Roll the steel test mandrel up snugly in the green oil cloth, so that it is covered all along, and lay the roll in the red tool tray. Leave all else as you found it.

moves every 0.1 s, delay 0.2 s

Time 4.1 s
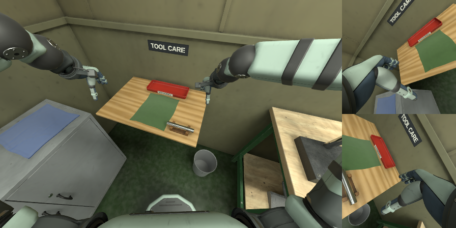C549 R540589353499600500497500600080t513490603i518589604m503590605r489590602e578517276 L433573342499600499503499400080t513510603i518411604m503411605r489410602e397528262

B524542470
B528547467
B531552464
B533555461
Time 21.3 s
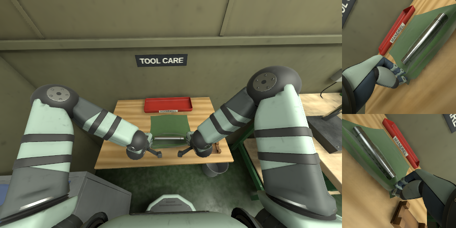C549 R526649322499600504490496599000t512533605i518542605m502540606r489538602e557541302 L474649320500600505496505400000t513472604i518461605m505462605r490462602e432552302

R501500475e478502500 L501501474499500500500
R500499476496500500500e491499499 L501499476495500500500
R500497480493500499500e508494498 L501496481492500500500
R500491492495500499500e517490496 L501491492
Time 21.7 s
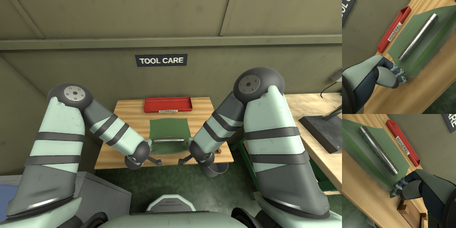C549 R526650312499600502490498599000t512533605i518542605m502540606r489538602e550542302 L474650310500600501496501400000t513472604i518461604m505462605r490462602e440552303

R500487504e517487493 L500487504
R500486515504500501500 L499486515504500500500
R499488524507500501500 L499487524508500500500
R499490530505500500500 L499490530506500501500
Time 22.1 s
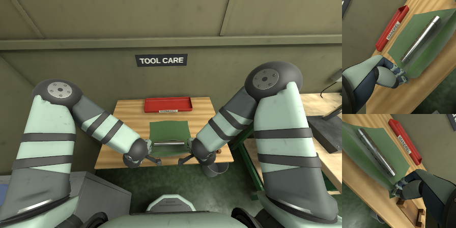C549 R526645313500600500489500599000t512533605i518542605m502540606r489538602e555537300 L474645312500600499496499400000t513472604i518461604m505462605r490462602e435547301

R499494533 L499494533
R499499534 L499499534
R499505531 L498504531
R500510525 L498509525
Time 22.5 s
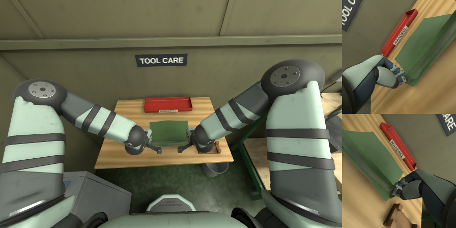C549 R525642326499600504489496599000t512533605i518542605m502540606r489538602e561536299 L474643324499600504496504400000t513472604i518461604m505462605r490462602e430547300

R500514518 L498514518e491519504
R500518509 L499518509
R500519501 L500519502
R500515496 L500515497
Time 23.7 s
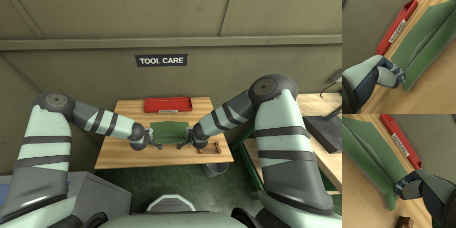C549 R525654333499600504489496599000t512533605i518542605m502540606r489538602e563547305 L473654331500600504496504400000t513472604i518461604m505462605r490462602e426558302

hold
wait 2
R501500499t502515494i498492496m501496497r500503501 Lt501487495i499506497m499501498r499496501
R501500500t501501498i499504500m501508500r499512502 L500499500t500501499i501489502m499488501r498484502
R501499500t500487500i500516501m500519501r500518501 L500498500t500517500i500476502m499470502r499471501
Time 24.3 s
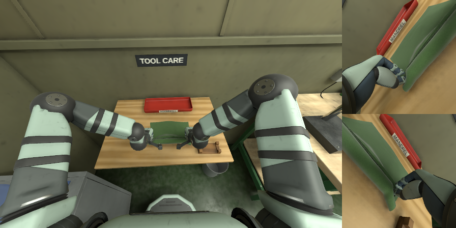C549 R525654333499600504489496599000t512533605i518542605m502540606r489538602e563547304 L473654331500600504496504400000t513472604i518461604m505462605r490462603e426558302

R501496500t500482500i500518500m501517500r500517500 L500496500t500521501i500469501m499471501r500475500
R500487501t500483501i500517499m501513499r501511499 L500487501t500519500i500475498m499481499r501485498
R499478501t500491500i500508499m501508499r501509499 L500479501t500510500i500487498m499490498r501491498
R498473498t500497500 L501476500
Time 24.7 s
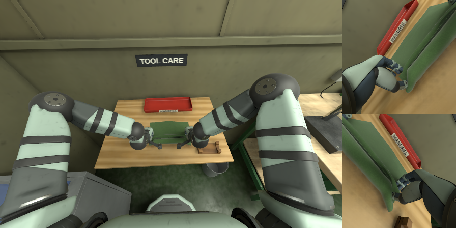C549 R525652333499600504489496599027t512519604i518560606m503558606r489558603e563545303 L473652332499600504496504400044t513489605i518433606m504433606r488433603e425556301

R496472494501500500500e504483490 L500477500t500501500
R489480488503498503500e502490494 L497479501500502500500
R480490484504495507500e497496498 L494482502500504500500
R474497482505493508500e492504503 L490487503499507500500
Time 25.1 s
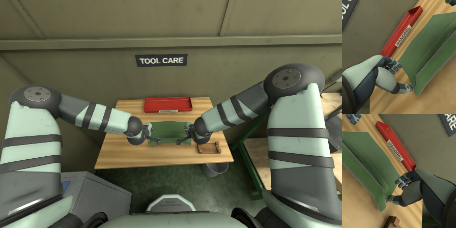C549 R523641331497600506488494599034t512516604i518563605m503563605r490563602e564538300 L472642333499600504495504400052t513493604i518429605m503428605r489428602e423549298

R472501481505493508500 L487491504499511500500
R472504480505493508500 L485493504499513500500
R472505480506493508500 L484494505499513500500
R475508479505494507500 L484495505499512500500
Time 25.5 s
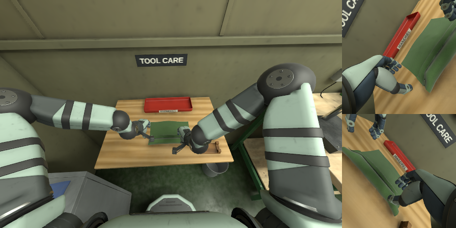C549 R513641325486598512480486597034t512516604i518563605m503563605r490563602e561539301 L468638334500600503483503402052t513493604i518429605m503428605r489428602e414548293

R477512479504495506500 L484494504499513501500
R481514480503496505500 L484494504499513501500
R484514482502497503500 L485495505499512500500e482509486
R491508488501498502500 L492497502499507500500
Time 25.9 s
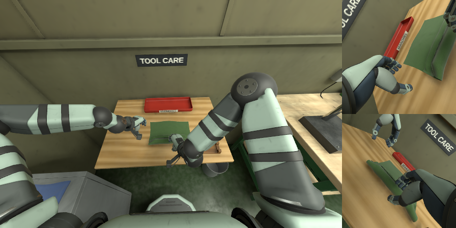C549 R501646316474595517474477594034t512516604i518563605m503563605r490563602e548548305 L460636337500600501462501408052t513493604i518429605m503428605r489428602e399551283

R497502495
hold
hold
L501499499
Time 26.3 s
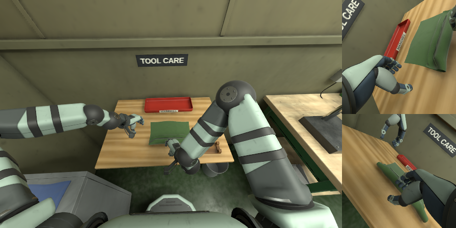C549 R499648313473595517472475593034t512516604i518563605m503563605r490563602e544552306 L458635338500600500456500410052t513493604i518429605m503428605r489428602e397552281

hold
hold
L500500500
hold
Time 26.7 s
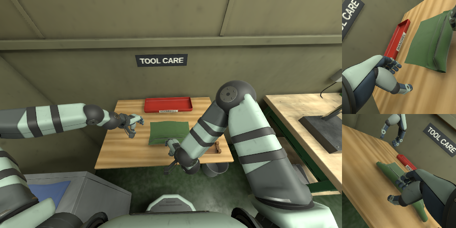C549 R498648313473595517472475593034t512516604i518563605m503563605r490563602e544552306 L458635338500600500456500410052t513493604i518429605m503428605r489428602e397552281

hold
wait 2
Rt504502500i500503500m500501500
Rt525514498i501516500m500510502r499504501
Rt541532488i502535494m500529501r498520501
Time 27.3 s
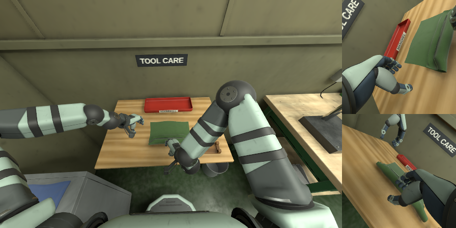C549 R498648313473595517472475593034t512516604i518563605m503563605r490563602e544552306 L458635338500600500456500410052t513493604i518429605m503428605r489428602e397552281

Rt540547474i504548481m500549493r497537495
Rt517554463i504539478m500550483r497547483
Rt494545467i502520485m500535480r497537480
Rt490524481i501508493
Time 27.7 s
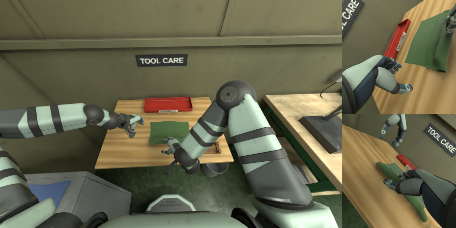C549 R498648313473595517472475593039t559552588i521605595m503603605r487591601e544552306 L458635338500600500456500410052t513493604i518429605m503428605r489428602e397552281

Rt489510494i500504496m501507492r499508492
Rt494503499i500503497r500503496
R501504496t496502500m500502498r500502498
R501512494
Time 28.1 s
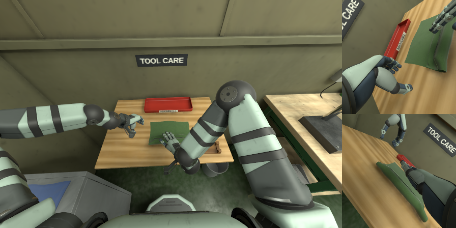C549 R498648313473595517472475593025t551585563i522619583m503627587r485620584e544552306 L458635338500600500456500410052t513493604i518429605m503428605r489428602e397552281

R500518492 L501499499
R500520492
R501518492
R501516493
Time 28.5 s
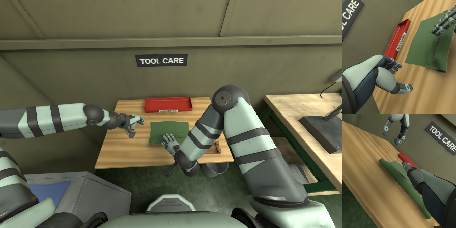C549 R498654311473595517472475593025t547587563i522620582m503629585r485622582e541560308 L458635338500600500456500410052t513493604i518429605m503428605r489428602e397552281

R501512497502500500500
R500509503503500500500
R500509510505500500500i500499501r500497504
R500510518507500500500m500498502r499496505
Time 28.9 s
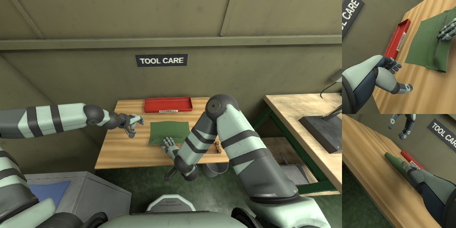C549 R499660311472594519472474592026t547587563i522621580m503630584r485624579e540566308 L458635338500600500456500410052t513493604i518429605m503428605r489428602e397552281

R500510523508500500500m500498503r499495506e476498493
R499509525509500500500i500497504r499494507e481503494
R500509526507500500500m500498502e481502494
R500507525504500500500i500498503m500498502r500496505
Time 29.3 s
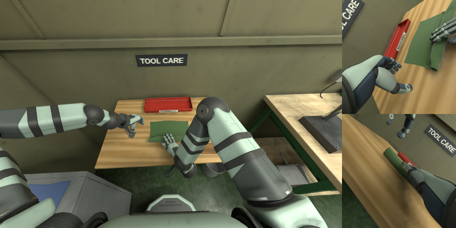C549 R498664321472591532473461588026t547587563i523622580m504630585r485623580e532567306 L458635338500600500456500410052t513493604i518429605m503428605r489428602e397552281

R500505525501500500500m500498502
R500504525t499500500i499497502e483496492
R499505526498501500500i499499501m500500499r499497503e494498497
R500504527i499499500m500501499e498500499
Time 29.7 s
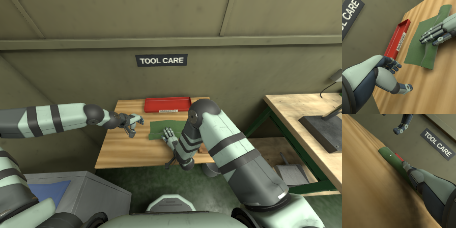C549 R498664333472587539473453584024t548588560i523621582m504628587r485621583e524565304 L458635339500600500456500410052t513493604i518429605m503428605r489428602e397552282

R501503526498500499500t498499504i500501499r499500500e501498500
R500502524i500501499r500501499e504501502
R500502524t498498505r500503497e508502504
R501502525499500499500t498498505e509506505
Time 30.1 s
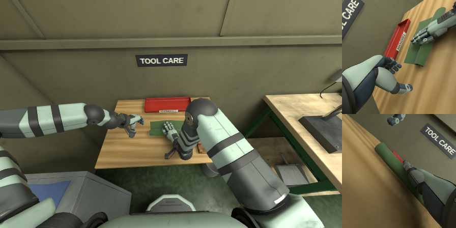C549 R497664344471587539473454584023t548589559i522619582m504629586r484619585e525564303 L458635338500600500456500410052t513493604i518429605m503428605r489428602e397552281

R501502525r501502497e512506506
R501501525t499498504e515506507
R501502523500500499500e513508506
R501503517e511508505
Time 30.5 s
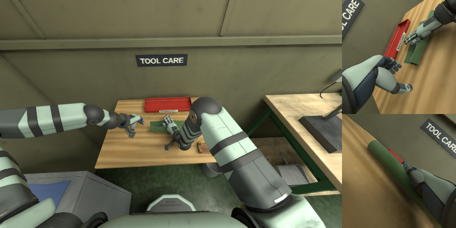C549 R497663354471588539473454585025t546587563i522620582m504629586r485621583e528564305 L458635338500600500456500410052t513493604i518429605m503428605r489428602e397552281

R502499509t499500500e511502504
R502492503e512495503
R501487492t500501499e516491503
R501486476t501501498e512487501
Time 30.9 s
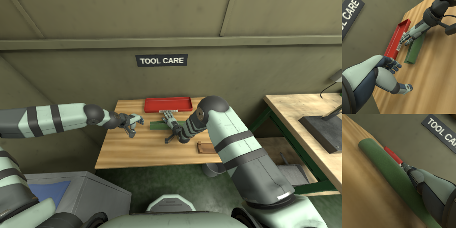C549 R497662361472588538473454585026t545586565i522620582m504629586r485622581e534565306 L458635338500600500456500410052t513493604i518429605m503428605r489428602e397552281

R502490463t501501498
R501496457499500500500
R501500458t501500499
R502501461
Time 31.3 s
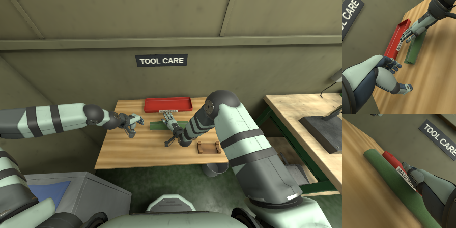C549 R497658352472588539473454585025t546587563i522620582m504629586r485622581e538560306 L458635338500600500456500410052t513493604i518429605m503428605r489428602e396552280

R502501471499500500500
R501501485
hold
hold
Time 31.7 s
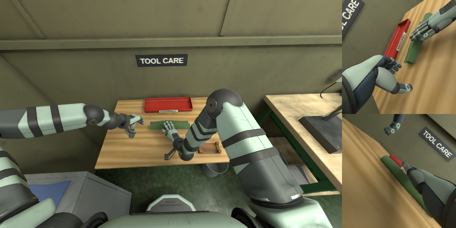C549 R498658337472588538473455585025t547587563i522620582m504629586r485622581e539559307 L458635338500600500456500410052t513493604i518429605m503428605r489428602e397552281

hold
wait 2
R502499500
hold
hold
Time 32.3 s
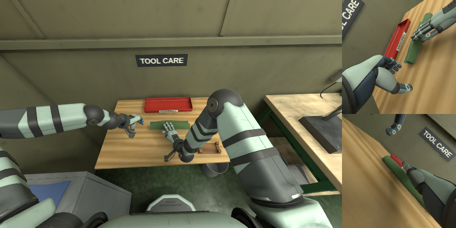C549 R498658336472589537473456585025t547587563i522620582m504629586r485622581e540559307 L458635338500600500456500410052t513493604i518429605m503428605r489428602e397552281

hold
R501505499
R501511498
R501513498
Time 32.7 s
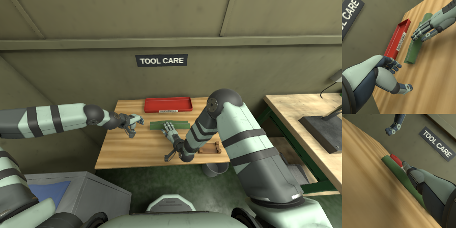C549 R498659336472589537473456585025t547587563i522620582m504629586r485622581e539560307 L458635338500600500456500410052t513493604i518429605m503428605r489428602e397552281

R501513499
R501509502r500499502
R501507506
R500506513499500500500m500497504r499495506
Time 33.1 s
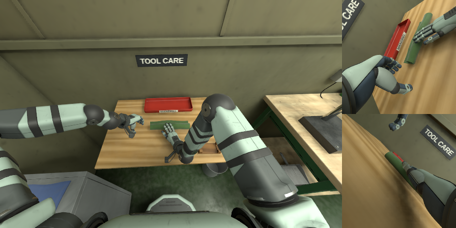C549 R498663337472588539473454585027t547587563i522622580m504631583r486625577e536564307 L458635338500600500456500410052t513493604i518429605m503428605r489428602e397552281

R500505518m500496504r499494507e502505501
R501505521i500497504m500496504r499494508e509506503
R501505520499499500500i500497504m500496504r500494507e508506503
R501504515i500496504e502504501
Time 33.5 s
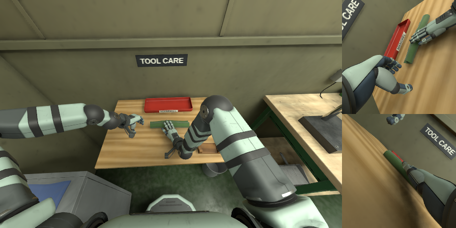C549 R497664345472587540473453584026t547587563i522622579m504629585r485624579e537566308 L458635338500600500456500410052t513493604i518429605m503428605r489428602e397552281

R501502509498500500500m500501500r500493508
R501494505m500502499
R503486502498500500500
R511478503497500497500i500501499m500501499r499498501
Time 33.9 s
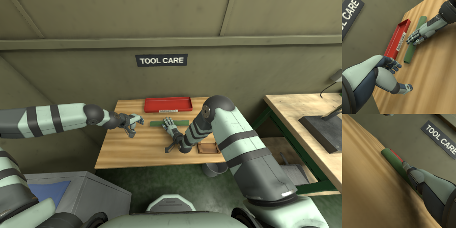C549 R497663350472588539473453584024t547587563i522619583m504629586r485619585e538565308 L458635338500600500456500410052t513493604i518429605m503428605r489428602e397552281

R520473504495500494500i500502498m500502498r500503497
R526468505494500492500r500504495
R530466506493500491500
R529467506493500491500r500502498
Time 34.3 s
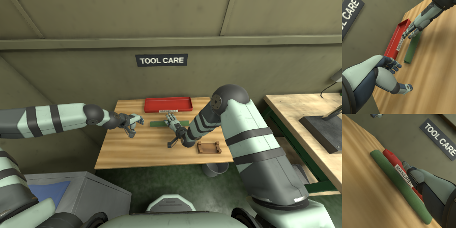C549 R503654351478591535470460586025t547587563i523620582m504630585r485619585e542555306 L458635338500600500456500410052t513493604i518429605m503428605r489428602e397552280

R525472505494501492500r500501499
R515483503496501495500
hold
hold
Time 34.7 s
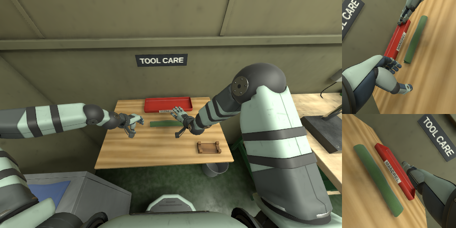C549 R514642354489596526466472590025t547587563i522620581m504630585r485622582e547538300 L458635338500600500456500410052t513493604i518429605m503428605r489428602e396552280

hold
hold
Rm500499500
Rt509494504i499496505m500497503
Rt519473517i498487513m500490508r501496505
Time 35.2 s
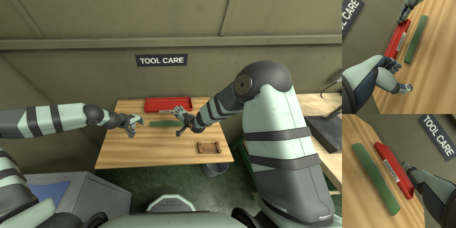C549 R515641354490596526466473590025t547587563i522620581m504630585r485621582e547537299 L458635338500600500456500410052t513493604i518429605m503428605r489428602e397552280

Rt512447532i496479518m500479513r503486513
Rt483428538i496478516m500468514r503480515
Rt451427525i497480511r503475514
Rt454451511m500483504
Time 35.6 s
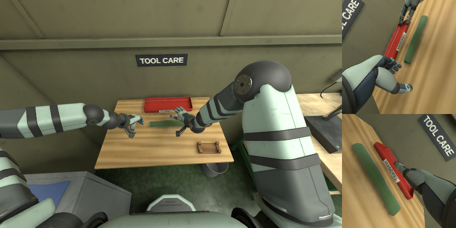C549 R515641354490596526466473590037t564564578i520609593m504617596r486617587e547537299 L458635338500600500456500410052t513493604i518429605m503428605r489428602e397552280

Rt471474499r501489504
hold
Rt496496498
R501500500499500500500t498505500i500493501m499497500r501496501 L506501502
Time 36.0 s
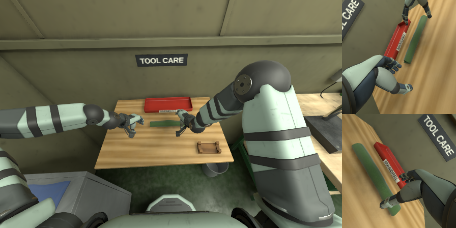C549 R515641354490596526466473590080t516492604i517589604m504590605r489591601e547537299 L458635338500600500456500410052t513493604i518429605m503428605r489428602e397552280

R500500502496500498500t498510501i500490501m499494500r501493500 L517504511500498500500
R500501504493501497500t499512501i500488501m500491500r500490500 L529508519500495500500
R499501505491501497500i500489500m500490500r500490500 L537510524500494500500
R499501505491501497500t500506500i500494500m500489500r500490500 L539510525500494500500
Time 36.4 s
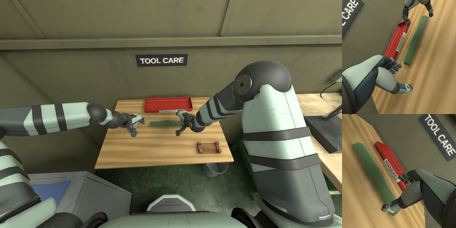C549 R515641355492597522466477591073t513497604i517581605m503585605r490585602e547536299 L463636342500600500459500409052t513493604i518429605m503428605r489428602e404552288

R499501504492501497500t500505500i500496500m500495500r500495500 L538510524501493500500
R498501503492501497500m500495500r500495500 L533509521501494500500
R498501503491501497500t500508500i500494500m500498500 L527507517501495500500e532512517
R498501503493501498500t500501500i500499500m500499500r500499500 L519505512e523512512
